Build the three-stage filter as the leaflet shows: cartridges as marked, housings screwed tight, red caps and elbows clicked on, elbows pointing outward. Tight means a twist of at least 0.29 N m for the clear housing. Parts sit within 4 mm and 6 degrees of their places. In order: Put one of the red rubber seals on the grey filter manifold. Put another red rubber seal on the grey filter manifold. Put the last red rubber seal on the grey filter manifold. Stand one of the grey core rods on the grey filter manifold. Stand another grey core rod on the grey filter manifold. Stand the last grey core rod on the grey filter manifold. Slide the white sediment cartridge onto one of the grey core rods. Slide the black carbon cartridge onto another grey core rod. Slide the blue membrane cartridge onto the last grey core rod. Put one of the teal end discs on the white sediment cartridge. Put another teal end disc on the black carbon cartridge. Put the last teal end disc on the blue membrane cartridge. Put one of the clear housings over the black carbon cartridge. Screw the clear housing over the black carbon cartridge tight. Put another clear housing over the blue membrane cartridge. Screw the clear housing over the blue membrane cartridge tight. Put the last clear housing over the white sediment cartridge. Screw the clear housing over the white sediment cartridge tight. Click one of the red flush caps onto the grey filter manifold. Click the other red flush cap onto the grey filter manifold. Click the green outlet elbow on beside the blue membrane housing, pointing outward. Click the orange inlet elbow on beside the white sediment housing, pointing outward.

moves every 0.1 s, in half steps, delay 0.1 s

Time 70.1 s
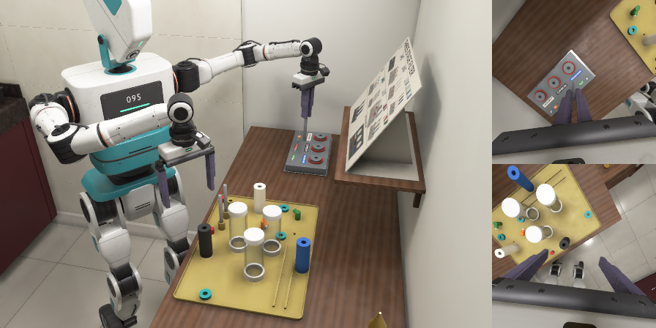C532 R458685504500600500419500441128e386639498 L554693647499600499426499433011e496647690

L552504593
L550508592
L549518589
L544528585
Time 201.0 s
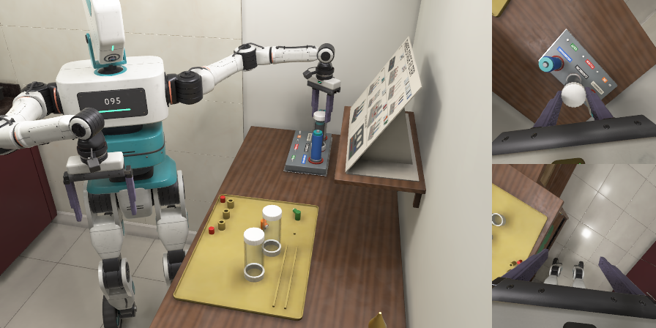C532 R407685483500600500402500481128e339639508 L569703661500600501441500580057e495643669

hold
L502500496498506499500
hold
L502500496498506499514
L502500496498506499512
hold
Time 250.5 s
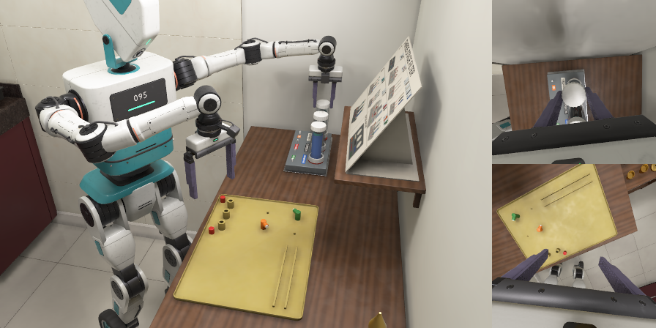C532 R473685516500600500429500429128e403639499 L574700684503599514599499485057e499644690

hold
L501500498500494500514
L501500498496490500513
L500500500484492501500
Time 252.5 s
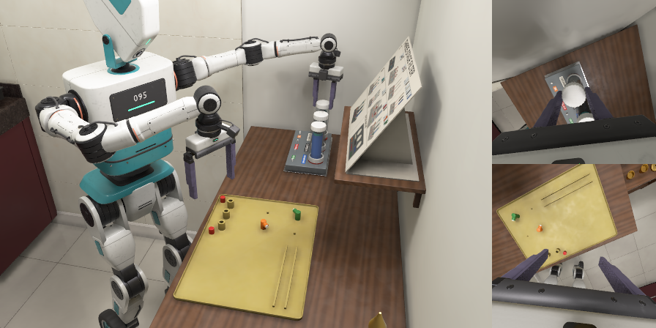C532 R473685516500600500429500429128e403639499 L574701684499600500585501447057e500644688

L504502502499604497500
L504502502499604497500
L504502502498604499500
L504502502498604499500
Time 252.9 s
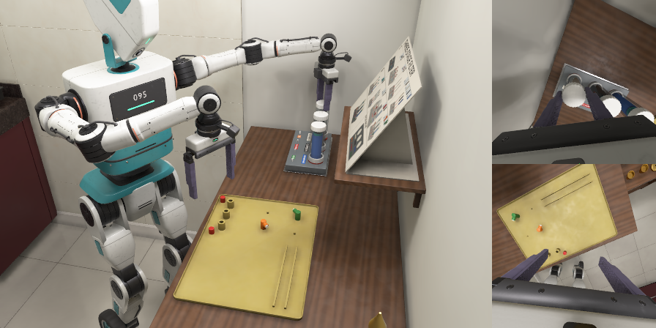C532 R473685516500600500429500429128e403639499 L574701684499600501522501402057e500644689

L502502501498604499500
L503502499498604499500
L503502499498604499500
L503502499497604501500
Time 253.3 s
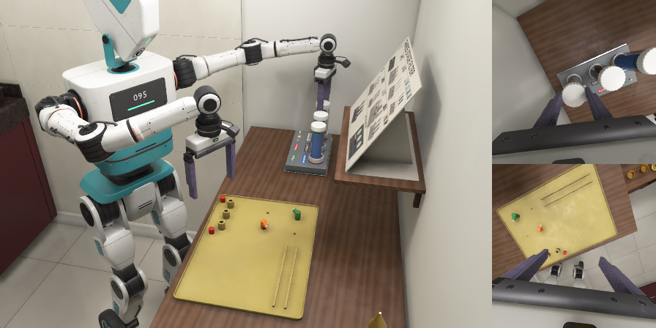C532 R473685516500600500429500429128e403639499 L574701684500600501445501416057e500644689

L503502499497604501500
L503502499497604501500
L503502499499604502500
Re499500502 L503502499499604502500e502492496
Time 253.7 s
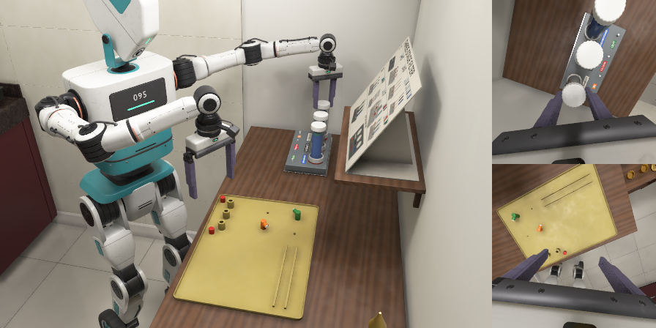C532 R473685516500600500429500429128e403639499 L574701684501600500402501481057e500645689

L501502498499604502500
L500502500499604502500
L500502500500606500500
L500502500502606501500
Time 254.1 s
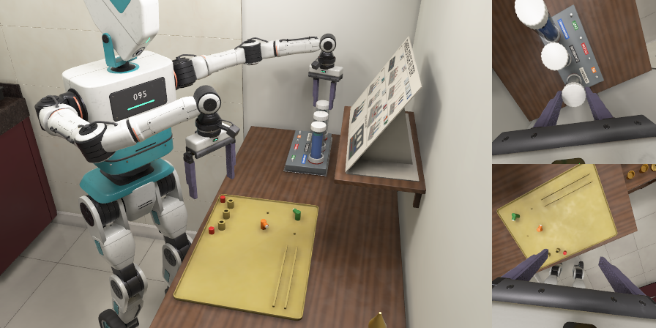C532 R473685516500600500429500429128e403639499 L574701684500600500424501565057e500644689

L500502500502596501500
L500502500502560501500
hold
hold
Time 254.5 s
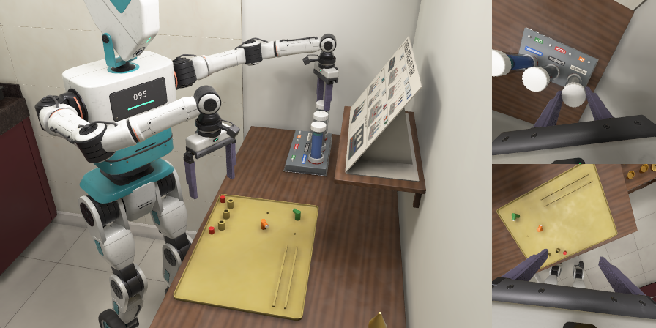C532 R473685516500600500429500429128e403639499 L574701684500600500471501596057e500644689

hold
L500502500502494501514
L500502500502482501512
L500502500502448501500
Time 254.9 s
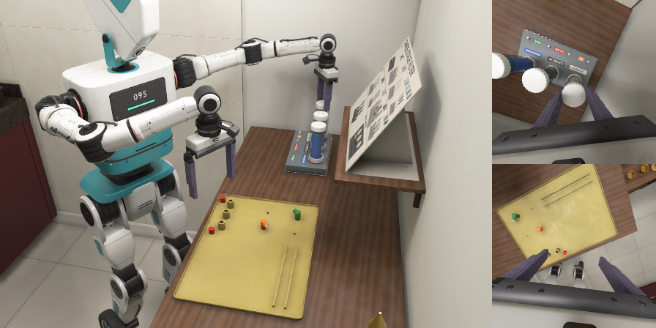C532 R473685516500600500429500429128e403639499 L574701684500600500470501595057e500644689

L500502500502414501500
L500502500502398501500
L500502500502394501500
L500502500500394500500
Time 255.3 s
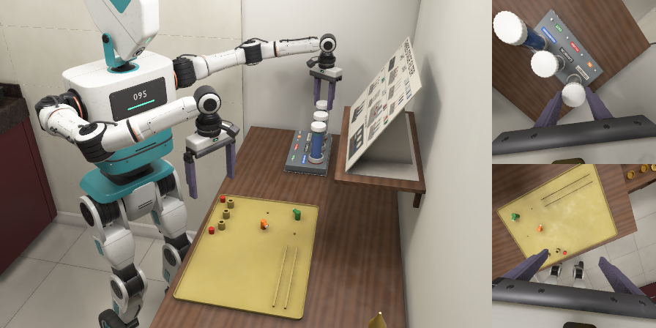C532 R473685516500600500429500429128e403639499 L574701684500600500424501565057e500644689

L500502500499394502500
L500500500501394503500
L501500498502396501500
L500500500500396500500
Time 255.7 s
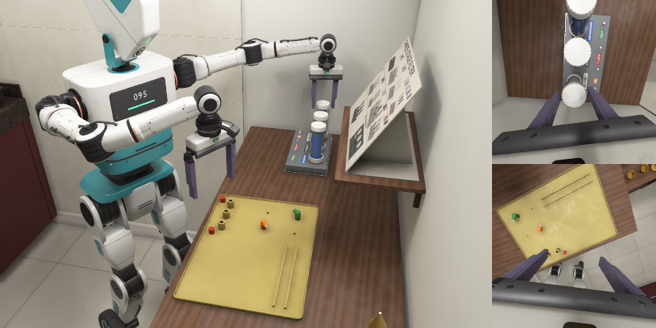C532 R473685516500600500429500429128e403639499 L574701684500600500401500489069e500645689

L500500500500396500500
L500500500500396500500
L500500500500396500500
L500500500500396500500
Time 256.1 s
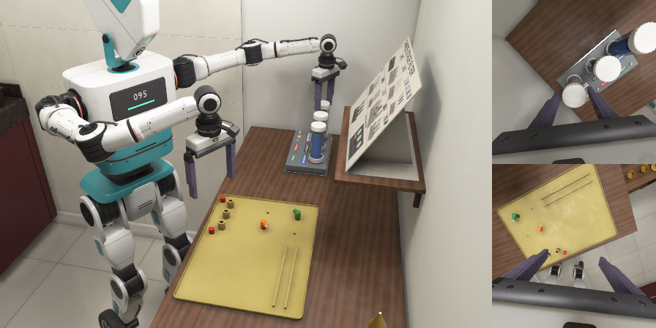C532 R473685516500600500429500429128e403639499 L574701684500600500439500421069e500645689

L500500500500396500500
L500500500500396500500
L500500500500396500500e500494500
L500500500500394500500
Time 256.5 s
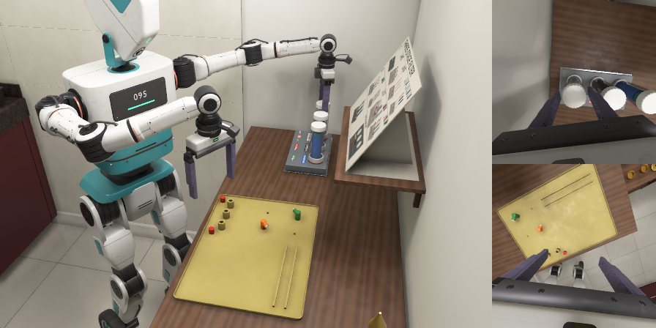C532 R473685516500600500429500429128e403639499 L574701684500600500514500401069e500645689

L500500500500394500500
L500500500500396500500
L500500500500396500500
L500500500500396500500
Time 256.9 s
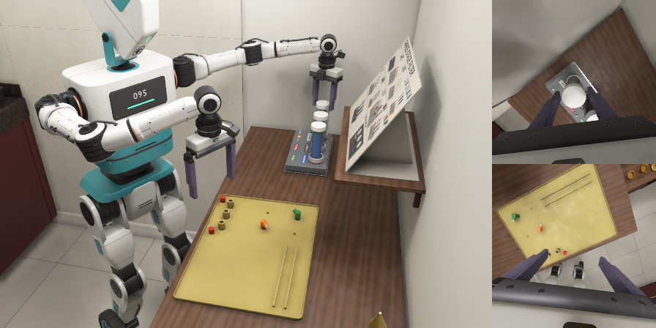C532 R473685516500600500429500429128e403639499 L574701684500600500587500450069e500645689

L500500500498396499500
L500500500500396500500
L500500500500396500500
L501500498500396500500
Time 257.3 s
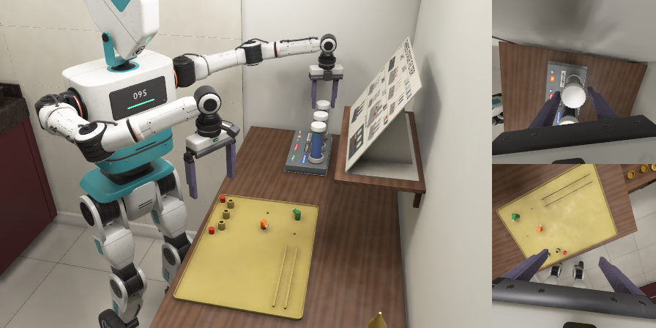C532 R473685516500600500429500429128e403639499 L574701684500600500598500518069e500645689

L500500500500402500483
L500500500500436500500
hold
L500500500500534500500
